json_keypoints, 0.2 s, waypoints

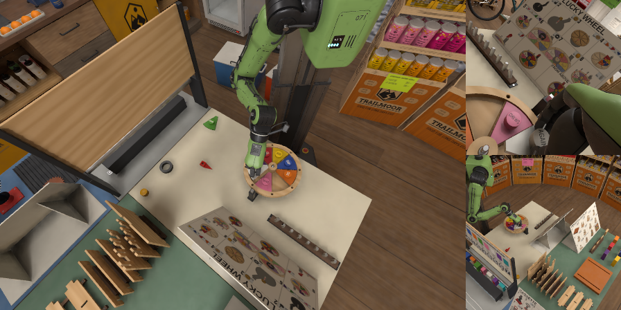R 363 -249 101, 1 -2 -100, 95 -32 1, 23, tips 16 26 124, 24 62 125, 7 64 125, -10 43 56. Base. Camera 689 -299 849, -46 -5 -89, 2 100 -6
{"arm": {"points": [362.4, -246.5, 220.7, 342.9, -242.2, 100.5, 383.3, -255.6, 101.0], "thumb": [15.6, 25.6, 124.4], "index": [23.9, 62.4, 125.5], "middle": [6.7, 63.8, 125.1], "ring": [-10.0, 43.4, 55.8]}, "base": [0.0, 0.0, 0.000]}

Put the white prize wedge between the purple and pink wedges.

{"arm": {"points": [359.8, -242.4, 197.8, 348.1, -240.9, 77.6, 374.5, -249.5, 78.1], "thumb": [16.3, 39.3, 120.8], "index": [22.6, 55.0, 123.4], "middle": [5.6, 58.6, 122.8], "ring": [-10.0, 42.6, 55.8]}, "base": [0.2, 0.0, -0.001]}
